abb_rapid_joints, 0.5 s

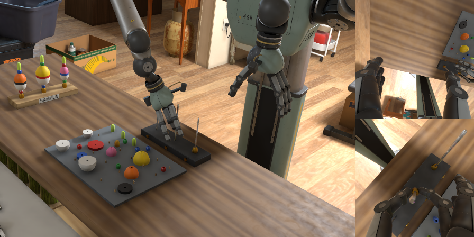R joints 84 51 -111 112 -54 14 117, 384 -148 90, -27 42 -87, 85 53 0, 13, tips 0 -15 146, 23 87 141, 0 15 147, -23 87 141. L joints 132 31 -125 104 -71 31 -112, 527 189 346, 0 0 -100, 0 -100 0, 126, tips 0 76 145, 23 -74 147, 0 -74 147, -23 -74 147. Torso joints 799. Base. Camera 1559 603 844, -75 -47 -46, -57 82 8
T_ROB_R: MoveAbsJ [84.2,51.4,-110.8,112.3,-54.1,14.0,117.0], vmax, fine, tool0;
T_ROB_R: g_MoveTo 13.1;
T_ROB_R: Set_thumb [0.0,-15.4,145.6];
T_ROB_R: Set_index [23.0,87.0,140.6];
T_ROB_R: Set_middle [0.0,15.4,147.1];
T_ROB_R: Set_ring [-23.0,87.0,140.5];
T_ROB_L: MoveAbsJ [131.7,30.6,-124.6,103.8,-71.0,31.3,-112.5], vmax, fine, tool0;
T_ROB_L: g_MoveTo 126.1;
T_ROB_L: Set_thumb [0.0,75.7,144.9];
T_ROB_L: Set_index [23.0,-74.0,146.5];
T_ROB_L: Set_middle [0.0,-74.1,146.5];
T_ROB_L: Set_ring [-23.0,-74.0,146.5];
Set_torso [799.3];
Set_base [0.0,0.0,0.0];

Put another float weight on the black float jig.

T_ROB_R: MoveAbsJ [80.5,49.0,-113.8,107.9,-49.7,12.1,113.9], vmax, fine, tool0;
T_ROB_R: g_MoveTo 0.6;
T_ROB_R: Set_thumb [0.0,-9.5,143.6];
T_ROB_R: Set_index [23.0,86.7,140.7];
T_ROB_R: Set_middle [0.0,5.4,144.3];
T_ROB_R: Set_ring [-23.0,86.7,140.7];
T_ROB_L: MoveAbsJ [131.7,30.7,-124.6,103.8,-71.1,31.4,-112.5], vmax, fine, tool0;
